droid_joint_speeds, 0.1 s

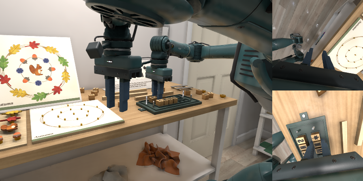R joints 84 26 -81 105 -93 97 -163, 418 -61 33, 0 1 -100, 87 -49 0, 23. L joints 112 58 -103 116 -78 90 -42, 404 243 92, 1 1 -100, 99 -15 1, 32. Torso joints 274. Base. Camera 166 587 234, 46 -85 -25, -88 -48 2

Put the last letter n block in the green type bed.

[0.00, 0.00, 0.00, 0.00, 0.00, 0.00, 0.00, 0.67, 0.00, 0.00, 0.00, 0.00, 0.00, 0.00, 0.00, 0.71, 0.000, 0.000, 0.000, 0.00]
